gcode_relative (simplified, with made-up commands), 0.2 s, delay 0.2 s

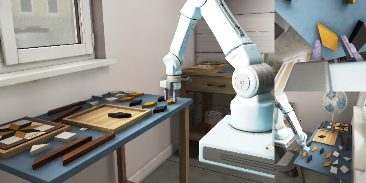R 454 -164 804, 1 0 -100, 96 -27 1, 48. Camera -136 1040 1146, 54 -81 -22, -84 -55 -4

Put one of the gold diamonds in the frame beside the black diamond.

G91 G1 X-0.2 Y0.6 Z0.1 A0.0 B0.0 C0.0 S33.7
